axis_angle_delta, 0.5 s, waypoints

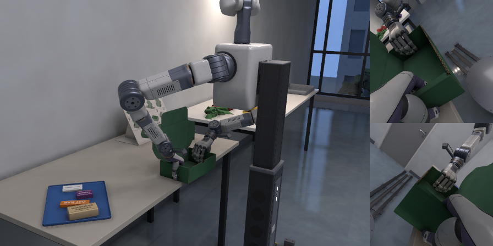R 280 -130 800, 3 33 -94, 2 94 33, 10, tips 17 33 124, 20 56 124, 5 58 124, -12 58 121, -28 64 109. L 289 115 796, 0 2 -100, 2 100 2, 7, tips 15 -34 124, 21 -54 124, 4 -58 124, -13 -56 122, -28 -68 109. Base. Camera -541 1512 1509, 48 -84 -26, -86 -50 3

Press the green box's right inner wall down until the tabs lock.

right position: 0.1 0.0 -0.7; rotation: -0.99 0.11 -0.05 15.6; gripper: 0.0; thumb: -0.1 1.0 -0.2; index: 0.0 -0.3 -0.1; middle: 0.0 0.0 0.0; ring: 0.0 0.0 0.0; little: 0.0 -0.2 0.0
left position: 0.1 0.3 -0.7; rotation: 0.94 0.00 0.34 0.8; gripper: 0.0; thumb: 0.3 -0.7 -0.2; index: 0.0 0.1 0.0; middle: 0.0 0.0 0.0; ring: 0.0 0.2 -0.1; little: 0.0 0.0 0.0
base: 0.0 0.0 0.0
